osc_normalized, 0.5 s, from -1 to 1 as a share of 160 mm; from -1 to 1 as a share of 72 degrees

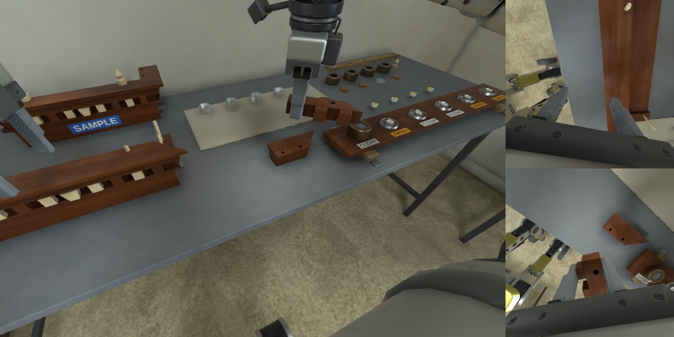R 403 -250 1022, 0 0 -100, 77 -64 0, 39. L 432 170 1011, 0 0 -100, 94 -34 0, 72. Base. Head -24 46. Camera 114 -33 1221, 63 -28 -72, -41 -91 0

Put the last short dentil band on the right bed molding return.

[0.000, 0.000, 0.000, 0.000, 0.000, 0.000, 0.47, 0.000, 0.000, 0.000, 0.000, 0.000, 0.000, -0.30, 0.333, 0.000, 0.004, 0.000, 0.000]
